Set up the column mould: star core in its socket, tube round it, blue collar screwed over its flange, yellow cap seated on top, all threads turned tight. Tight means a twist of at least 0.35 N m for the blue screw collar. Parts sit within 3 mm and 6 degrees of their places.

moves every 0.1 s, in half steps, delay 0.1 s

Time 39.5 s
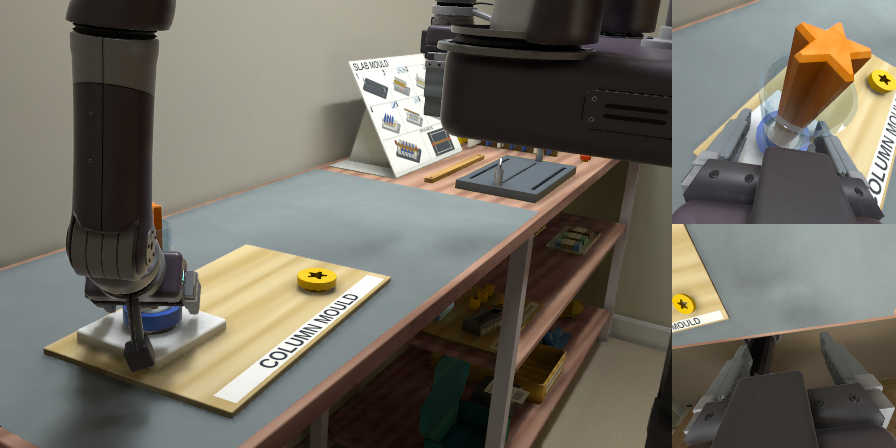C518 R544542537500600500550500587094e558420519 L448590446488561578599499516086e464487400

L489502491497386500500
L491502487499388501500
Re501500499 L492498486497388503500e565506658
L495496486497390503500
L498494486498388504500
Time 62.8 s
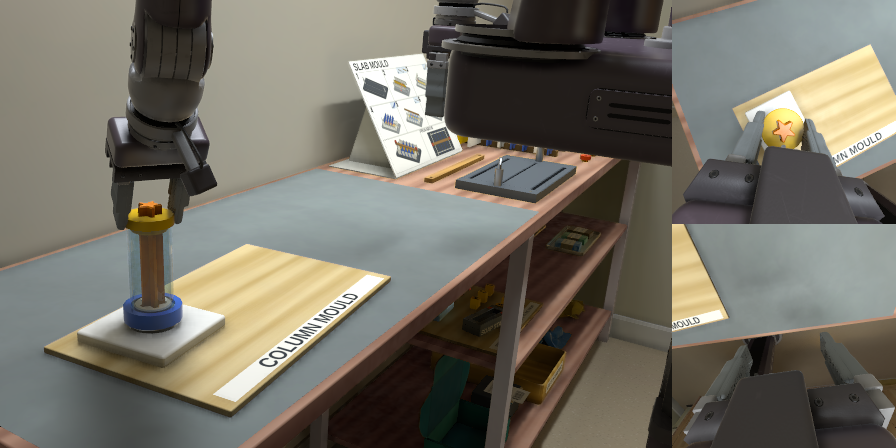C518 R545542538500600500550500587094e558420519 L448564445477586545589499546051e474446415

hold
L503532497
hold
hold
hold
L499502499
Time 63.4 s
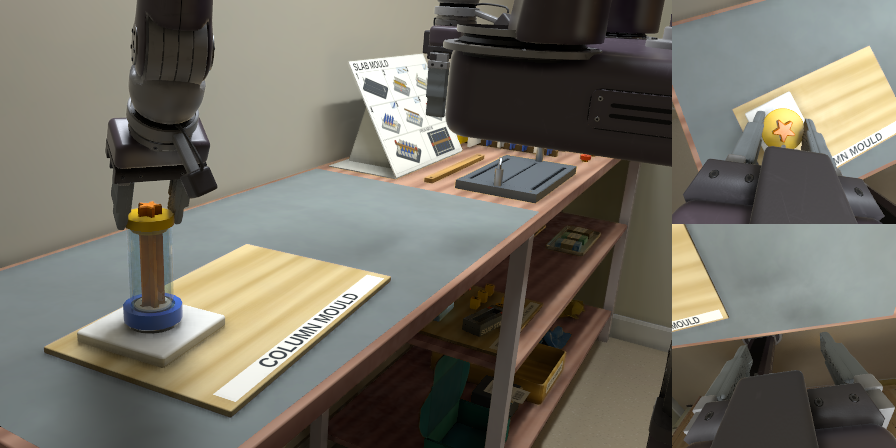C518 R545542538500600500550500587094e558420519 L448564445477586546589500546051e474447415

L500502497
hold
L503504497
hold
hold
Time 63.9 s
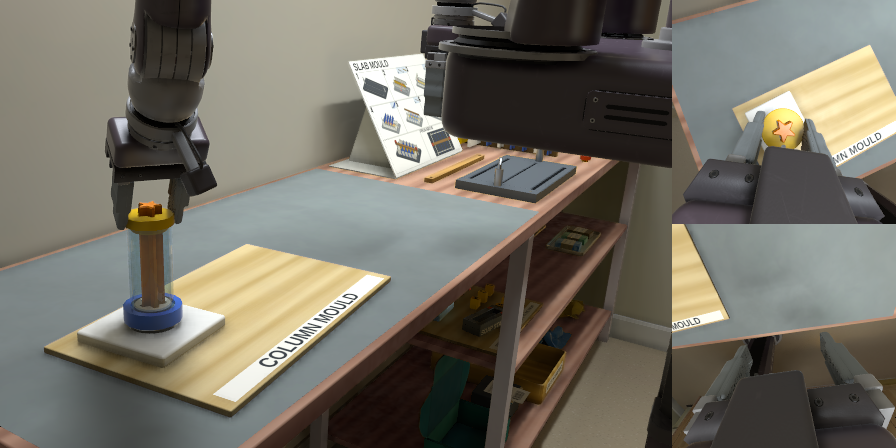C518 R545542538500600500550500587094e558420519 L448564445477586545589499546051e475446415

L500500500500500500500
hold
hold
hold
L501498499
hold
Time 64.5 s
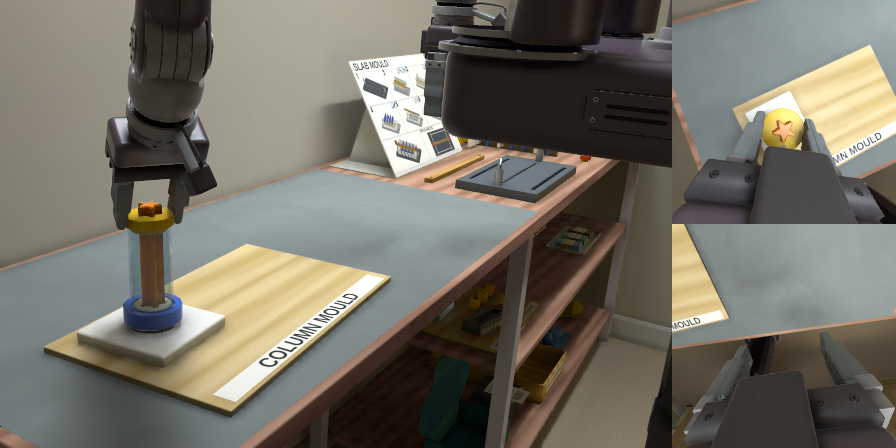C518 R544542537500600500550500587094e558420519 L448564445477586545589499546051e475446415

hold
hold
L501498499500500500528
hold
hold
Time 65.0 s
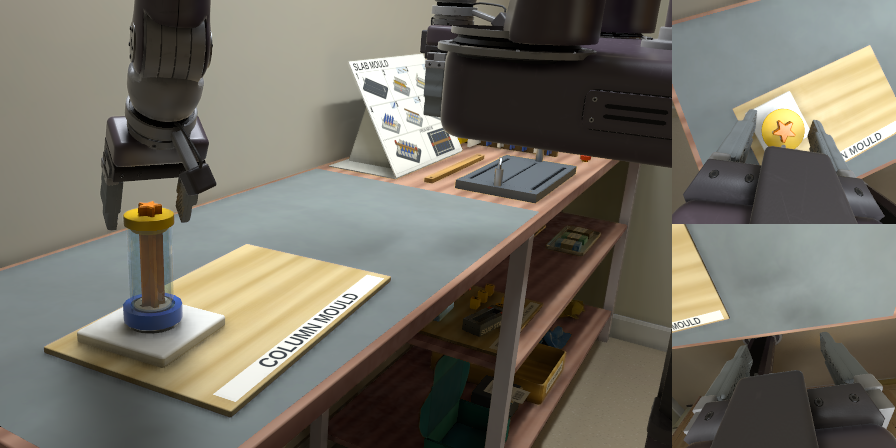C518 R544542537500600500550500587094e558420519 L447563445477586545589499546079e475446415

hold
hold
L506482492
L512456481
L518428470
L521404464
